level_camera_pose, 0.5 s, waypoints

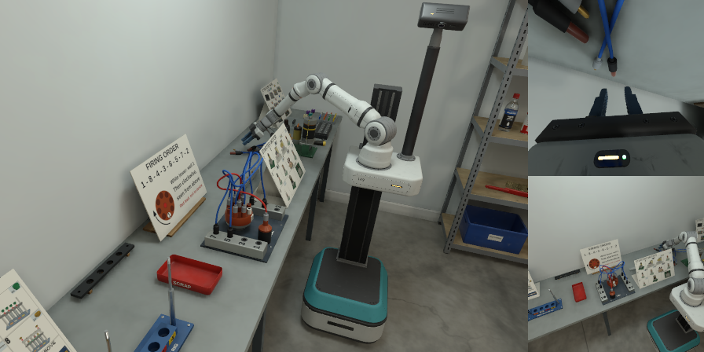R -66 824 2053, -71 70 -5, 23 16 -96, 30. Base. Camera 1716, 3 45 89, 100 -6 0
R483706763429570495523516404030 B500500500

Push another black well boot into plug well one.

R485717768427567485519499402030
